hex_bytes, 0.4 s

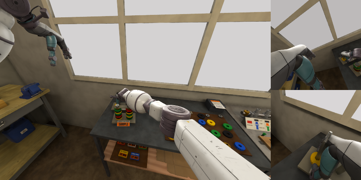R -181 639 759, -28 96 0, -10 -3 99, 31, tips 24 23 137, 24 92 139, 9 55 79. L -399 131 540, 0 100 0, 7 0 -100, 119, tips 22 14 152, 30 -130 154, 6 -130 154. Base. Camera 661, 0 52 86, 100 0 0

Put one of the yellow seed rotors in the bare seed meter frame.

8167FF7C7800800800BC77F87748307EE873832800800800800800800800800800000800800800800800800800800800800800800
